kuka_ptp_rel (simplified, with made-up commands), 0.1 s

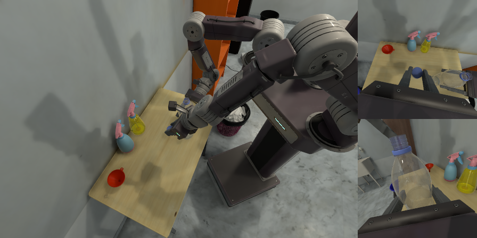R joints 41 83 125 115 76 -28, 411 -189 193, 76 50 -41, 55 -84 0, 73. L joints -22 40 103 71 18 84, 513 -73 332, 35 -44 -83, -79 -61 -1, 31. Torso joints 827. Camera 591 297 943, -17 -54 -82, -93 36 -5

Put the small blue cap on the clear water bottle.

R: GRIP(69.7)
L: PTP_REL {A1 -2.26, A2 -1.72, A3 -0.15, A4 -4.96, A5 0.72, A6 5.76}
L: GRIP(0.0)
